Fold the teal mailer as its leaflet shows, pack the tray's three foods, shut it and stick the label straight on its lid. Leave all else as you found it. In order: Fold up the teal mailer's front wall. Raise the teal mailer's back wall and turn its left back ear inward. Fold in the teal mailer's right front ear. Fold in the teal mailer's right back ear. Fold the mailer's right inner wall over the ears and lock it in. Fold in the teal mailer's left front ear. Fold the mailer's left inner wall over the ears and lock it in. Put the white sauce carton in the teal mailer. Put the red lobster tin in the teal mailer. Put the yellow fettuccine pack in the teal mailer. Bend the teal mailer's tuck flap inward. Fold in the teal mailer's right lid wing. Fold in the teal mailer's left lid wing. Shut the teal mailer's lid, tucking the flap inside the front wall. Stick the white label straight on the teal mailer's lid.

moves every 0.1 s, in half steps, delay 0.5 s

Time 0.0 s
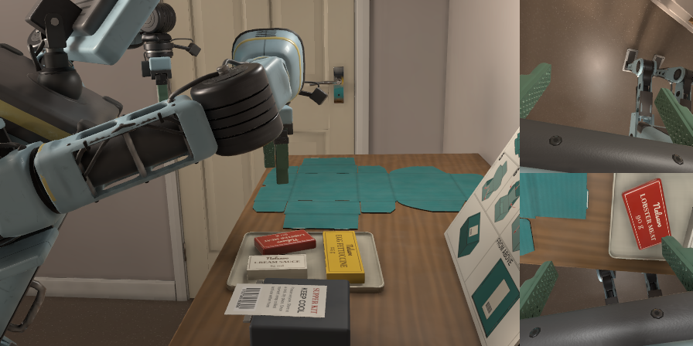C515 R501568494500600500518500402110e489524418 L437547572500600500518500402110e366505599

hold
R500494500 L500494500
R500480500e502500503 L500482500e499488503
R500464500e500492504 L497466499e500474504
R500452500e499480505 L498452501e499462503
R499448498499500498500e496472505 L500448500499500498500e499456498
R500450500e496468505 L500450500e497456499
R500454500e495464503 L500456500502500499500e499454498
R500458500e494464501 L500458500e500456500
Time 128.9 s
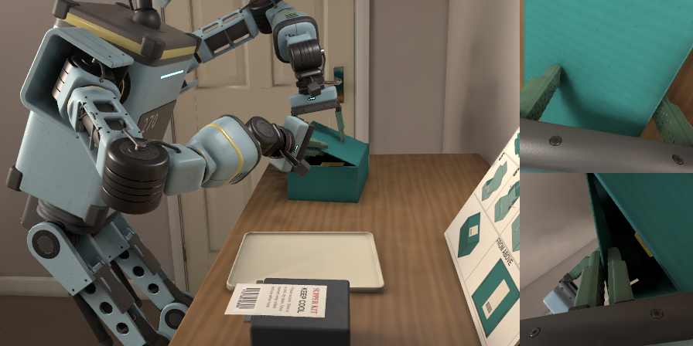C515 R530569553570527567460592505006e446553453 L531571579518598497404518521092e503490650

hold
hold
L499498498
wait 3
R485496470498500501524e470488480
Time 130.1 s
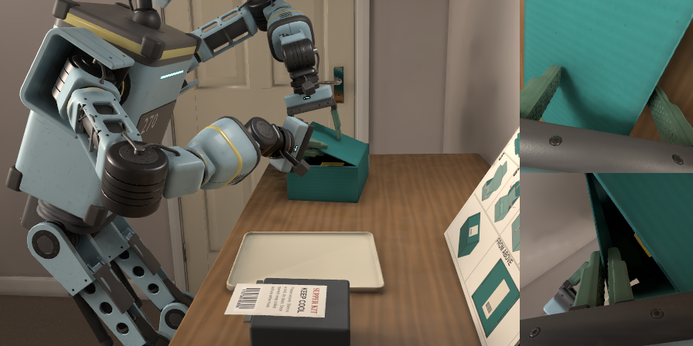C515 R529569553570527567460592505006e445555453 L530571579520598495404521521092e502488651

R473476409492514507500 L505510501504506511500
R468494401491516508500 L509518499507510524500
R468504396491518508500 L507524500508510530500
R469504395489518509500 L503526501508506530500
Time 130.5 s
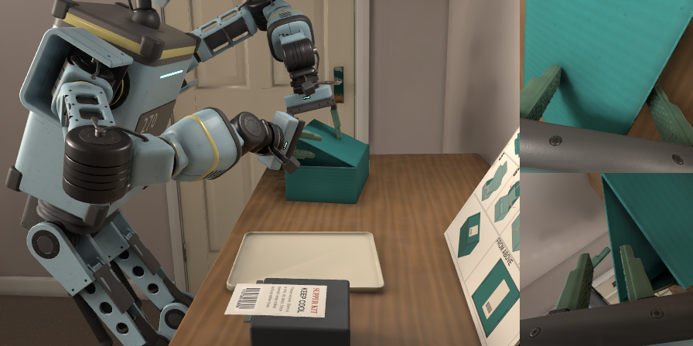C515 R523563538570527566460592504030e433544444 L529571579521598495404521521091e502488651

R468506396490518510500 L501528502505504520500
R468504396490518510500 L498528501
R468504396492518509500e423478510 L498520501e503506494
R468504394492518509500
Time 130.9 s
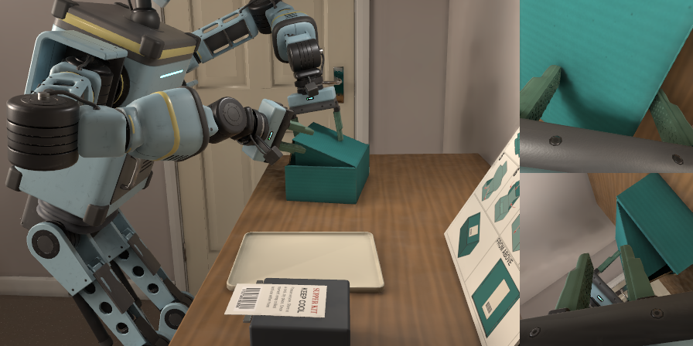C515 R517558519574534559456590504030e416531439 L530572579513599497404513525092e504491650

R468504394489518509500
R467504395489518509500
R465504396489518509500
R464504394490520510500e454492517
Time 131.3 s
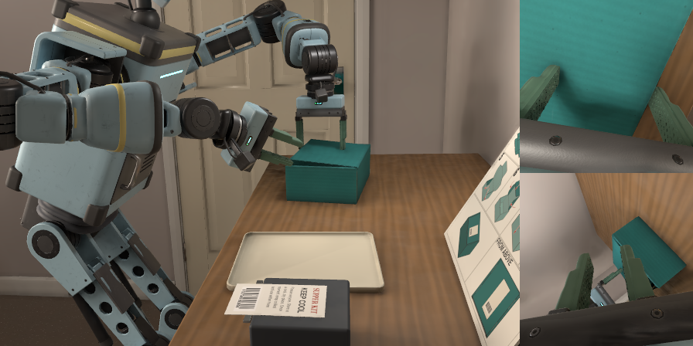C515 R510559496578543545451587503030e398524439 L531575579500600500404501528094e506497648

R465504396490520510500 L500506500
R465502396491518508500
R467504395489518509500
R467508395490518510500
